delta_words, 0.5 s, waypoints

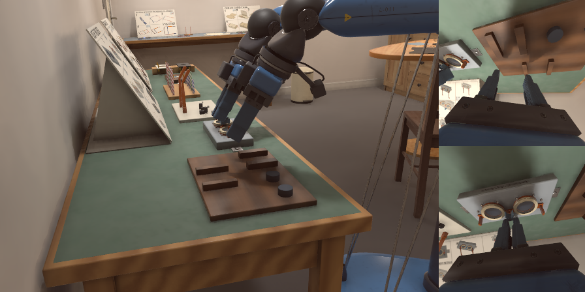R -10 244 878, -49 87 -11, 22 0 -98, 9. L 27 218 684, -49 87 10, -21 0 -98, 52. Base. Camera 302, -1 35 94, 100 4 0

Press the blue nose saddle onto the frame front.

R down 7 close 9 L right 0 B500500500
